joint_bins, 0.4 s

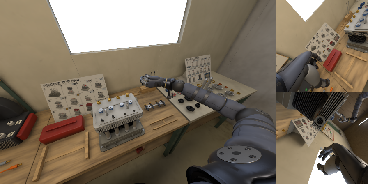R joints 33 71 -35 105 -22 21 7, 613 -286 308, 99 16 1, -16 99 0, 16, tips 15 32 124, 24 62 125, 6 62 125, -10 40 66, -22 39 59. L joints 99 83 -74 110 98 -77 4, 470 371 351, -1 0 -100, -91 42 1, 43, tips 15 -7 125, 15 -87 126, 6 -43 74, -10 -40 66, -21 -39 60. Torso joints 683. Base. Head -23 39. Camera 129 -34 626, 72 -31 -63, -39 -92 0

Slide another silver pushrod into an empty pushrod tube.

131 104 124 88 118 106 118 56 128 126 128 128 130 128 128 130 128 128 128 128 128 128 128 128 128 128 128 128 128 128 113 128 128 128 128 128 128 128 128 128 128 128 128 128 128 128 128 128 128 128 128 128
